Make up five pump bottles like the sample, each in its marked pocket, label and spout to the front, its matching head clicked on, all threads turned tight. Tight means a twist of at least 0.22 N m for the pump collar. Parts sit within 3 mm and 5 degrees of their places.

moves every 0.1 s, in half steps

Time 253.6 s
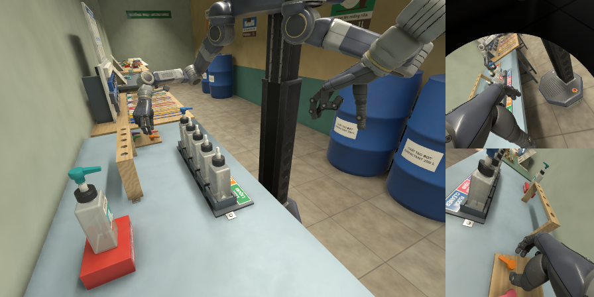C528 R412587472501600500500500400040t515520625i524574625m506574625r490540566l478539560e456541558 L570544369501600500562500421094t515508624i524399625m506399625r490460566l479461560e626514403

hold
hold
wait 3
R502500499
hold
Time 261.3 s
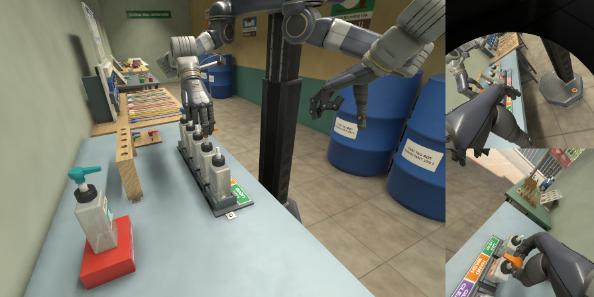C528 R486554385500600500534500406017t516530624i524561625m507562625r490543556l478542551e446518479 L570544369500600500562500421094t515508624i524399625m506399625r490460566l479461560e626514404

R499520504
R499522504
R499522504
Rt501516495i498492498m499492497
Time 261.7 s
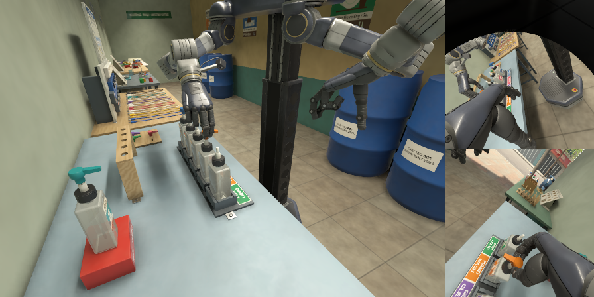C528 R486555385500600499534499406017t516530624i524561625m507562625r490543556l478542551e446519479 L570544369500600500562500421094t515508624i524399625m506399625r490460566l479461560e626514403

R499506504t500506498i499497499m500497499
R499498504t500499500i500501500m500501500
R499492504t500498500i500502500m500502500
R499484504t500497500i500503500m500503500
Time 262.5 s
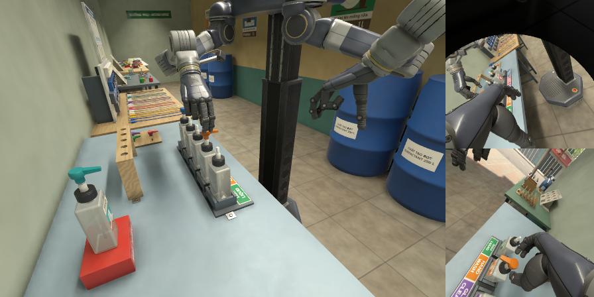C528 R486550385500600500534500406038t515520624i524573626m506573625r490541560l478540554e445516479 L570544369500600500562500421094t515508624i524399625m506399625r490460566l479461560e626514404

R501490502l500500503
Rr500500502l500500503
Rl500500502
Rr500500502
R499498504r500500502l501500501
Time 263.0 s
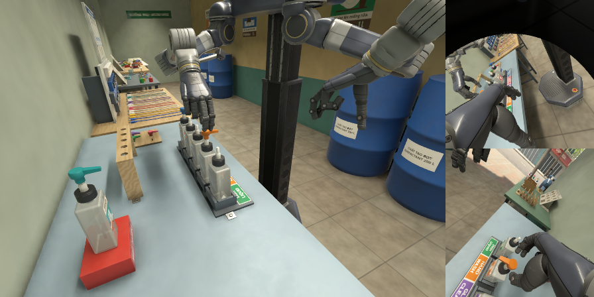C528 R486549385500600500534500406040t515519624i524574626m506574625r490541563l478539558e445515478 L570544369501600500562500421094t515508624i524399625m506399625r490460566l479461560e626514404

R492496515r500500502l501500501
R480496529r500500502
R460502552500498500500
R445510574500496500500r500499501e466522571
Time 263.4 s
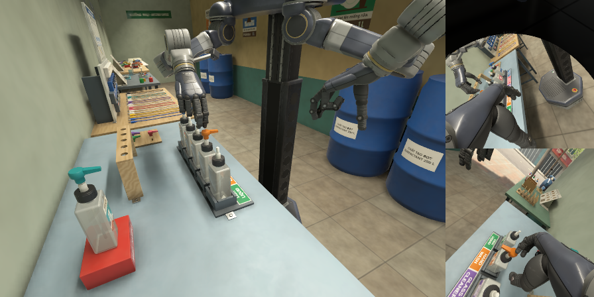C528 R480549393500600500534500406040t515519624i524574626m506574625r490541565l479539559e441517484 L570544369500600500562500421094t515508624i524399625m506399625r490460566l479461560e626514404

R434520585500496500500r500499501e465528588
R430530591500494500500e473534596
R430536593e483538600
R432536590502496499500e492534597
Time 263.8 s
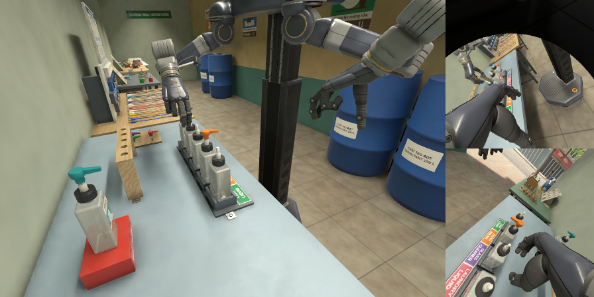C528 R466555410500600499537500407040t515519624i524574626m506574625r490540566l479539559e435525505 L570544369500600500562500421094t515508624i524399625m506399625r490460566l479461560e626514404

R432536590502494499500e501532596
R430536591e508528594
R430536591500496500500e513526590
R430536591500494500500e520522584
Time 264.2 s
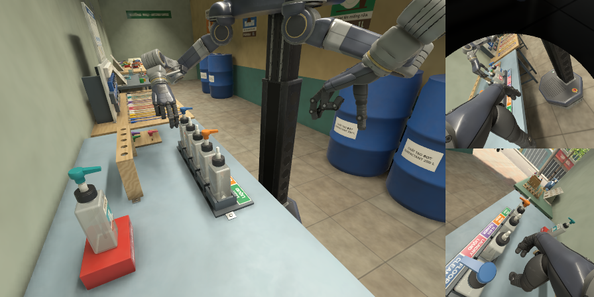C528 R449564431500600499541499409040t515519624i524574626m506574625r490540566l479539559e437531527 L570544369500600500562500421094t515508624i524399625m506399625r490460566l479461560e626514404

R430536591e524518576
R430536591502496499500e526514569
R430536591502496499500e525512561
R430536591503496501500e525508553
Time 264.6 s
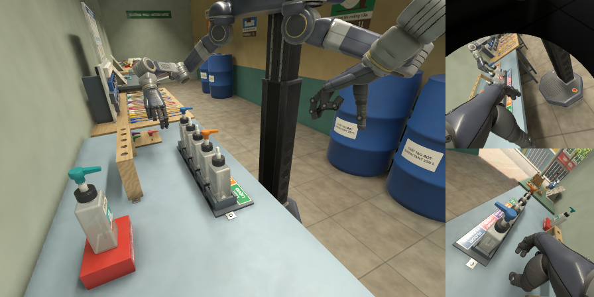C528 R434572451500600500543500410040t515519624i524574626m506574625r490540566l479539559e443535543 L570544369500600500562500421094t515508624i524399625m506399625r490460566l479461560e626514404

R432538590501494502500e523504547
R432538590500494500500e519500540
R430536591502496499500
R429534589502496499500
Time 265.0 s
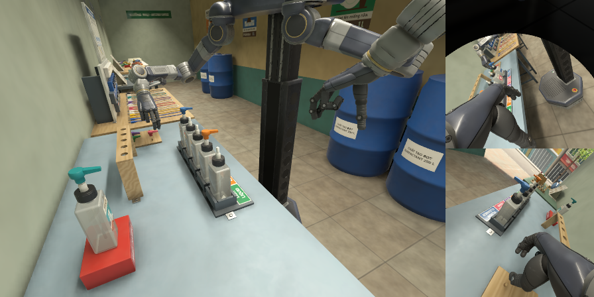C528 R420579468500600500546500411040t515519624i524574626m506574625r490540566l479539559e448536552 L570544369500600500562500421094t515508624i524399625m506399625r490460566l479461560e626514403

R432534586500496500500
R439532580501496502500e498488515
R454522560
R470514539500498500500
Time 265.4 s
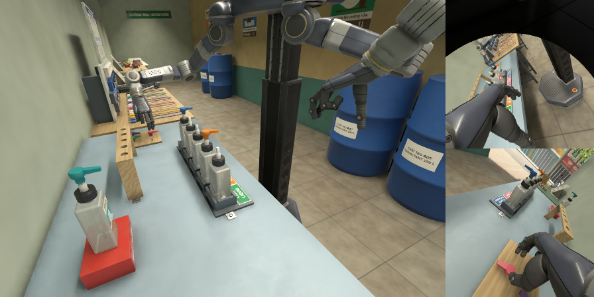C528 R406586485500600500549500413040t515519624i524574626m506574625r490540566l479539559e448534555 L570544369501600500562500421094t515508624i524399625m506399625r490460566l479461560e626514403

R487506519500498500500
R498502507
hold
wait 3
R502498499
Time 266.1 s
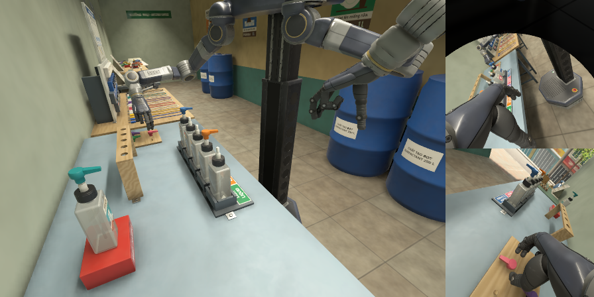C528 R405587486500600500549500413040t515519624i524574626m506574625r490540566l479539559e448534555 L570544369501600500562500421094t515508624i524399625m506399625r490460566l479461560e626514403

hold
hold
hold
R502508499500502500500t500503500i500498500m500499500
R502518499t500509499i499495499m500496499r500500498l500500499
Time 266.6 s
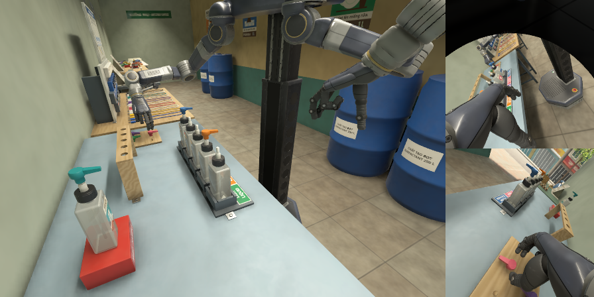C528 R405588486500600500549500413039t515520624i524573626m506574625r490540566l479539559e448534555 L570544369501600500562500421094t515508624i524399625m506399625r490460566l479461560e626514403

R502522499t500504500i500498500m500498500r500501500l500499500
R500522500t500508498i500495499m500495499r500501498l500500499
R501520502500502500500t499502501i500496501m500496501r500500501l500500501
R501516502t499502501
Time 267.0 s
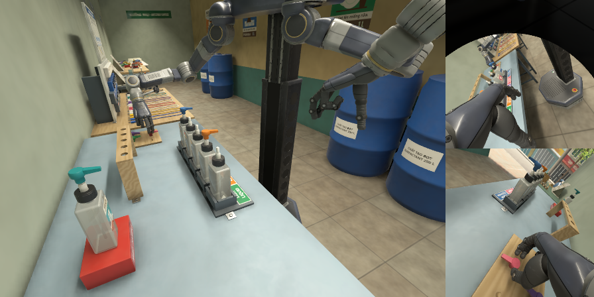C528 R405592485500600500548500412025t515528623i524568625m506568625r490541565l478539559e449536554 L570544369501600500562500421094t515508624i524399625m506399625r490460566l479461560e626514403

R501510502t500501501i500496500m500496501
R503506501t500504500i500493500m500495500
Rt500505500m500494500
R501500502t500500499i500499500m500494500
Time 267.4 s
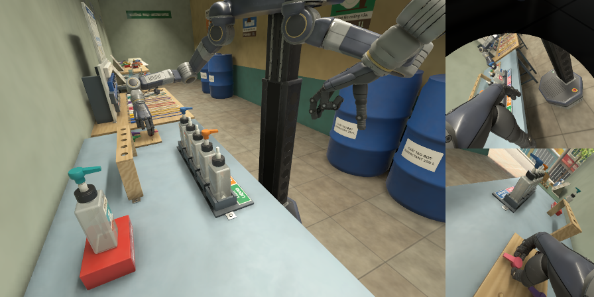C528 R406594485500600500548500412020t515529625i524563626m506564626r490540566l478539560e449537554 L570544369501600500562500421094t515508624i524399625m506399625r490460566l479461560e626514403

Rt501506498i499496498m500497498
Rt502516495i499492497m500495497r500500497l501500498
Rt502519495i499491498m500494497
Rr500500497l501501497
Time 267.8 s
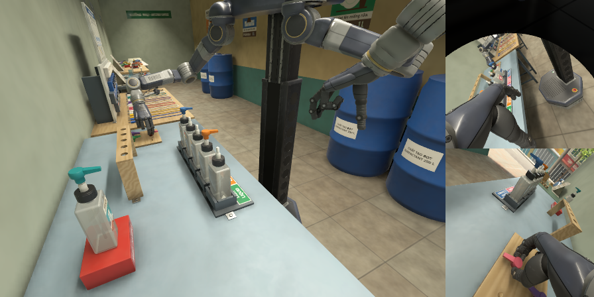C528 R405594486500600500548500412018t515530624i524562626m506563625r490540564l479539558e449537553 L570544369501600500562500421094t515508624i524399625m506399625r490460566l479461560e626514403

R503496501t501516495i498491497r500500497
R503492501m499493497l501500498
R501488502r500500497l500500498
R501482502
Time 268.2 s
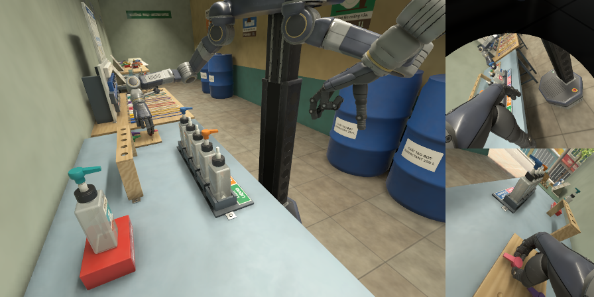C528 R406593486500600500548500412018t515530624i524562626m506563625r490540561l479540556e449536554 L570544369501600500562500421094t515508624i524399625m506399625r490460566l479461560e626514403

R501478502t502517495r500501497l500500498
R502476499m500492497l500501498
R506474494t502518495i499490497r500501498l500501498e494488508
R517468486r500501498l500501498
